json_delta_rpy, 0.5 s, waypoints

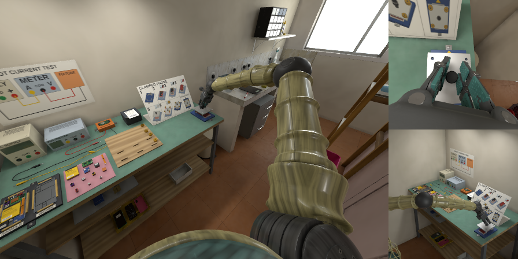R 947 -617 99, 53 -5 -85, -10 -99 -1, 25. Base. Camera 125 -46 636, 67 -40 -62, -51 -86 0

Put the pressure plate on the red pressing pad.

{"arm": {"position": {"x": 2.5, "y": -1.7, "z": -10.4}, "rotation": {"roll": 0.1, "pitch": 0.1, "yaw": 0.5}, "grip": 0.13}}
